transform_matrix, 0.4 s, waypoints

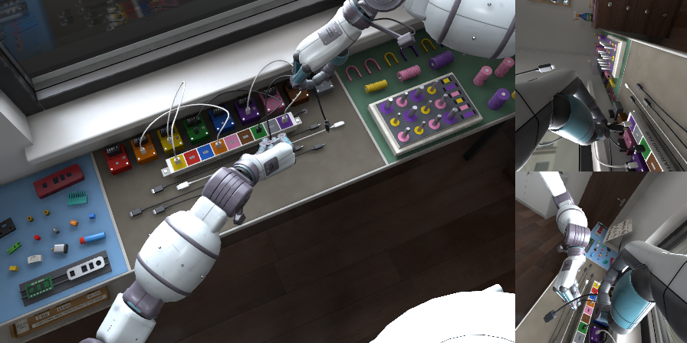R 623 -169 381, -1 11 -99, -1 99 11, 0, tips 24 49 134, 28 65 136, 9 56 79. L 625 -81 158, 74 -21 -64, 17 98 -13, 0, tips 22 -47 155, 25 -67 156, 9 -56 79. Base. Camera 148 151 1299, 34 -14 -93, -39 -92 0
right matrix: -1.000 -0.010 -0.009 0.623 -0.011 0.994 0.113 -0.169 0.008 0.113 -0.994 0.381; gripper: 0.000; thumb: 0.024 0.049 0.134; index: 0.028 0.065 0.136; middle: 0.009 0.056 0.079
left matrix: -0.653 0.166 0.739 0.625 0.011 0.978 -0.210 -0.081 -0.758 -0.129 -0.640 0.158; gripper: 0.000; thumb: 0.022 -0.047 0.155; index: 0.025 -0.067 0.156; middle: 0.009 -0.056 0.079
base: 0.000 0.000 0.000

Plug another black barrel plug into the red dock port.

right matrix: -1.000 -0.021 -0.009 0.655 -0.022 0.984 0.179 -0.070 0.005 0.180 -0.984 0.354; thumb: 0.026 0.060 0.127; index: 0.030 0.055 0.129; middle: 0.009 0.055 0.079
left matrix: -0.643 0.090 0.761 0.641 -0.045 0.987 -0.155 0.065 -0.765 -0.134 -0.630 0.174; thumb: 0.022 -0.059 0.151; index: 0.027 -0.056 0.152
